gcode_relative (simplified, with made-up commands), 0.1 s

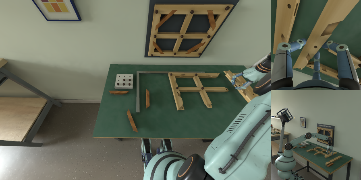R 432 -496 58, 0 -7 -100, -1 100 -7, 39, tips 0 -36 147, 17 15 143, -18 15 144. Base. Camera 49 211 560, 55 1 -83, 1 -100 0

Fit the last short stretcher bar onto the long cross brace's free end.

G91 G1 X-0.2 Y1.5 Z-7.4 A-0.9 B0.0 C-0.5 S23.9
